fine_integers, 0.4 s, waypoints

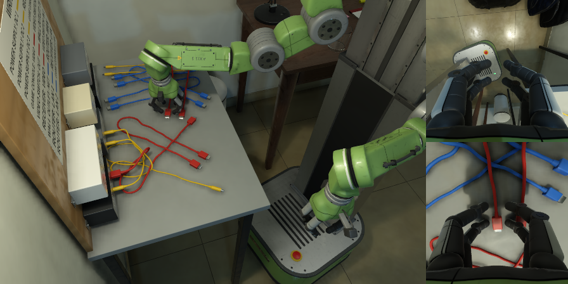R 393 -406 20, -13 -16 -98, -78 63 0, 27, tips 19 -21 147, 18 22 146, -18 22 146, -18 -23 147. L 278 198 51, 0 0 -100, 94 -35 0, 20, tips 18 18 147, 18 -18 147, -18 -18 147, -18 18 147. Base. Camera 708 364 841, -34 -53 -78, -84 54 0
39347,-40591,1957,12687,-26597,1312,2693,1867,-2133,14679,1842,2160,14631,-1842,2244,14639,-1842,-2278,14656,27789,19765,5065,25803,17825,-3,1971,1842,1809,14673,1842,-1761,14666,-1842,-1776,14673,-1842,1773,14656,0,0,0

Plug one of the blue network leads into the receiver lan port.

39339,-40607,2135,12686,-26594,1307,2784,1867,-2145,14647,1842,2247,14671,-1842,2148,14644,-1842,-2188,14662,27789,19791,5058,25799,17821,6,1911,1842,1747,14670,1842,-1833,14723,-1842,-1745,14707,-1842,1828,14704,-6,15,3
